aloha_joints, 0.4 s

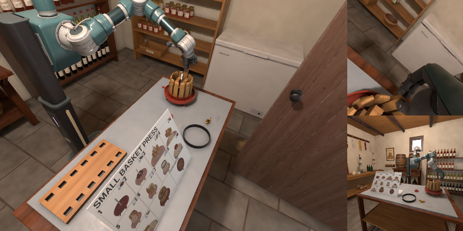R joints 111 9 112 95 107 75 64, 470 -515 1002, 1 -3 -100, 99 10 1, 6, tips 15 36 125, 23 57 125, 7 56 126, -10 43 56, -22 42 51. Torso joints 716. Base. Camera -419 -841 1549, 64 27 -72, 46 -88 8
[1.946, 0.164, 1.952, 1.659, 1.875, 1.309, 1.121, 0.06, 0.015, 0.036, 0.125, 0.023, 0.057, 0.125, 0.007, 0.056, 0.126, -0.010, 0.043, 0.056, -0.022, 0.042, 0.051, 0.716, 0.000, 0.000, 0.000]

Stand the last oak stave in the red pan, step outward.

[1.942, 0.168, 1.954, 1.652, 1.877, 1.307, 1.122, 0.00, 0.015, 0.049, 0.120, 0.023, 0.052, 0.123, 0.005, 0.048, 0.123, -0.010, 0.043, 0.056, -0.021, 0.042, 0.051, 0.716, 0.000, 0.000, 0.000]
